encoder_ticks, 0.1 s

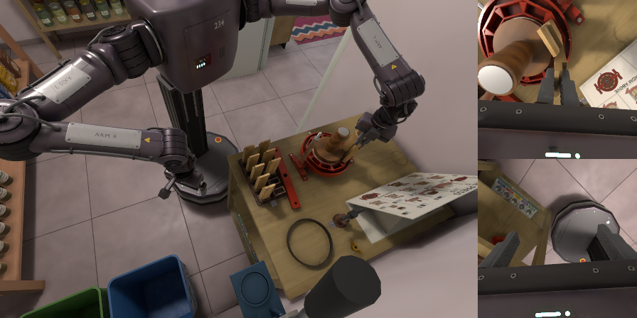R joints 110 69 -129 130 -70 -8 -149, 335 -273 877, 0 0 -100, -89 -45 0, 110. L joints 108 24 -134 55 -69 34 -133, 633 300 959, 0 0 -100, 96 28 0, 8. Torso joints 732. Base. Camera 636 -368 1618, -32 36 -87, 67 74 6
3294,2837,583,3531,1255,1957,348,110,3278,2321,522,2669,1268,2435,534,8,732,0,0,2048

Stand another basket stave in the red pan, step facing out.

3294,2837,583,3531,1255,1957,348,110,3274,2322,523,2670,1272,2431,537,0,732,0,0,2048
